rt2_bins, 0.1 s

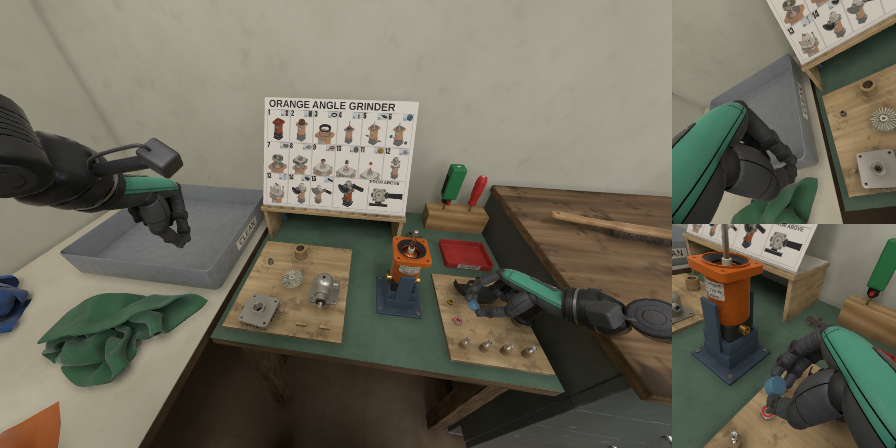R 413 -298 84, 6 53 -85, 96 20 19, 14, tips 15 31 125, 24 62 125, 6 58 126, -10 42 58, -22 41 52. L 426 254 263, 1 0 -100, -99 -12 -1, 0, tips 14 -39 123, 19 -50 125, 7 -44 68, -10 -41 61, -22 -40 55. Base. Head 0 31. Camera 153 0 518, 77 0 -64, 0 -100 0

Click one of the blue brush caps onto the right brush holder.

0 130 130 129 138 138 114 254 128 128 128 128 128 128 128 128 128 128 128 128 128 128 128 128 128 128 128 128 128 255 128 128 128 128 128 128 128 128 128 128 128 128 128 128 128 128 128 128 128 128
